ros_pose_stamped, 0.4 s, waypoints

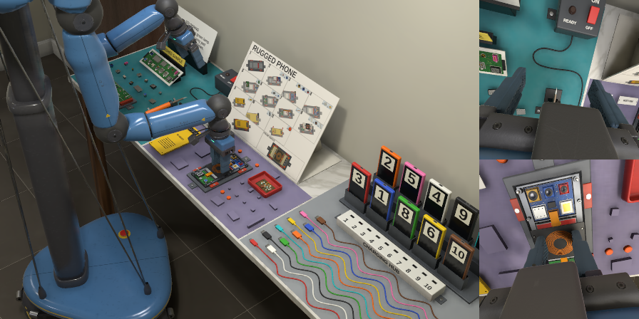R 429 -157 834, 0 0 -100, 44 -90 0, 38. L 401 269 967, 34 6 -94, 45 -89 11, 94. Base. Camera 189 -1775 2235, 14 75 -65, 98 -18 0
right_pose: {position: {x: 0.4290, y: -0.1567, z: 0.8335}, orientation: {x: 0.974, y: 0.228, z: 0.001, w: 0.001}}
right_gripper: {position: 0.0378}
left_pose: {position: {x: 0.4015, y: 0.2691, z: 0.9674}, orientation: {x: 0.956, y: 0.237, z: 0.172, w: 0.013}}
left_gripper: {position: 0.0940}
base: {forward: 0.0000, left: 0.0000, turn_left: 0.000}

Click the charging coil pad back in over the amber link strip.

right_pose: {position: {x: 0.4297, y: -0.1565, z: 0.8142}, orientation: {x: 0.974, y: 0.228, z: 0.000, w: 0.001}}
base: {forward: 0.0001, left: 0.0000, turn_left: 0.000}
